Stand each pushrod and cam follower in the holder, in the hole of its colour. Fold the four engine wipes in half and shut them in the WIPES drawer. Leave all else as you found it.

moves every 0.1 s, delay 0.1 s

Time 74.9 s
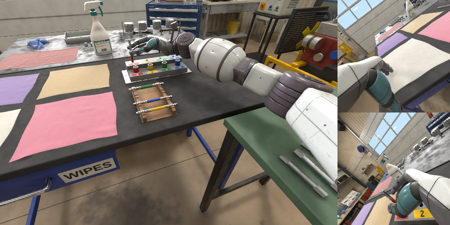C541 R460568434409524466465500594030t521533653i530583655m505583655e589564339 L332586285500600500530500405119t521513652i530370654m506370654e356595167 E483541

R523482505501500499500
R521483494503500494500
R516486480504500489500
R511489470505500486500e535460493
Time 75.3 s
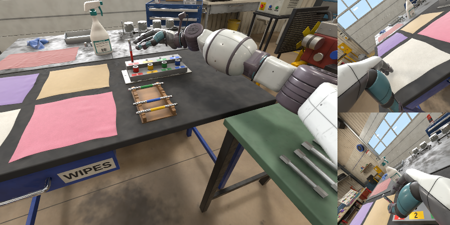C542 R468561433411530467465499594030t521533653i530583655m505583655e595560338 L332586285500600500530500405119t521513652i530370654m506370654e356595167 E483541

R508493465506500484500e534454491
R506495463506499483500
R506495462505499483500
R506494463505499483500
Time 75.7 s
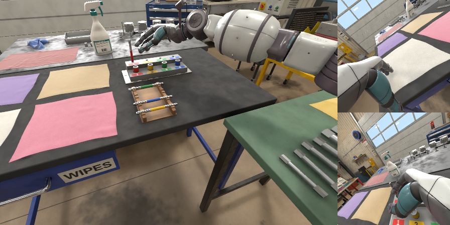C541 R472559418420553471465499594030t521533653i530583655m505583655e610542334 L332586285500600500530500405119t521513652i530370654m506370654e356595167 E483541

R506494463506499483500e514458490
R506495462506499483500e511459490
R505495463506499483500
R505498464505500482500
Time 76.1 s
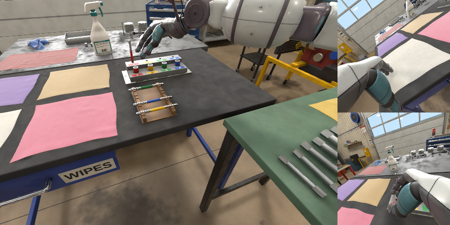C541 R476559402436573477465499594030t521533653i530583655m505583655e618525329 L332587285500600500530500405119t521513652i530370654m506370654e356596168 E483541

R505500465505500482500
R505504466506499483500e500476494
R504508467506499483500e497478496
R503510467505499483500e494480498
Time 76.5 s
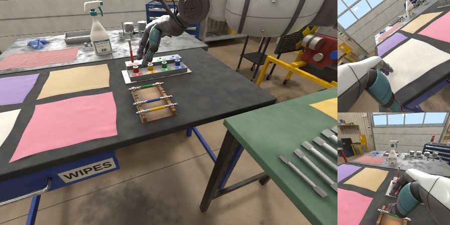C541 R480560386458590486466499594030t521533653i530583655m505583655e620511325 L332586285500600500530500405119t521513652i530370654m506370654e356595167 E483541

R503510467505499483500e491479499
R503511467505499483500e489486502
R502510466506500482500e487494506
R503512466505500482500e484493507
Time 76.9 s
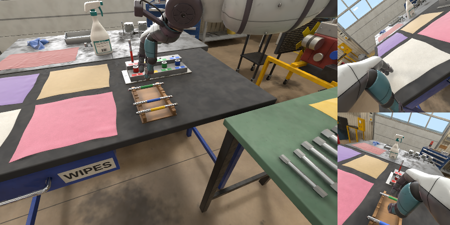C541 R482565374478597493465499594030t521533653i530583655m505583655e617505325 L332586285500600500530500405119t521513652i530370654m506370654e356595168 E483541

R503512467505499483500e480497509
R502512467505499483500e478499511
R503513467505500483500
R502513470505500484500
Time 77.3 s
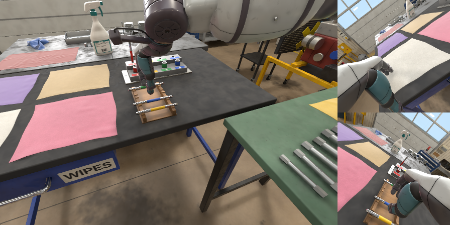C541 R485570360503600502465499594030t521533653i530583655m505583655e611504328 L332586285500600500530500405119t521513652i530370654m506370654e355595167 E483541

R501515474504499486500
R500521483502499491500
R500526492500500495500e486504507
R500525498e491507506
